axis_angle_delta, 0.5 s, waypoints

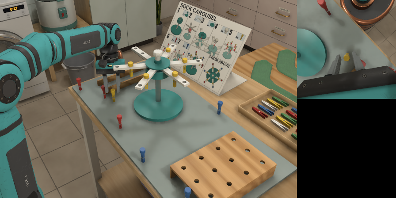R 418 407 76, -6 -25 -97, -97 24 0, 35. Camera 297 -625 807, 20 77 -61, 96 -27 -3

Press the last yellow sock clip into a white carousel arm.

position: 0.1 0.0 0.5; rotation: -0.12 0.11 -0.99 0.5; gripper: 0.0
